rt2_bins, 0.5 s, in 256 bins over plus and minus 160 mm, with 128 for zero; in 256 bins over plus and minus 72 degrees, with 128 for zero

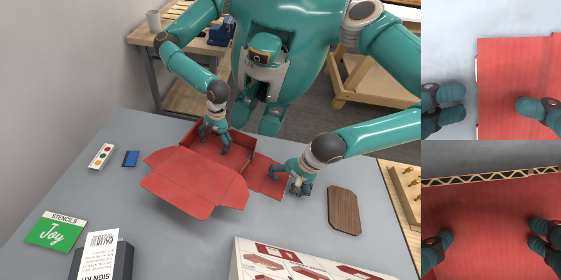R 437 -17 19, 8 2 -100, -5 100 1, 78, tips 0 -49 145, 12 47 146, -12 47 146. L 440 267 13, 0 -15 -99, 6 -99 15, 45, tips 0 32 130, 12 -31 131, -12 -31 131. Base. Camera 830 215 607, -54 -34 -78, -56 83 2

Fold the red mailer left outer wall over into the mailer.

0 128 128 123 128 128 128 94 128 128 128 128 130 129 128 128 128 128 128 128 128 128 128 164 128 128 128 128 128 128 128 128 128 128 128 128
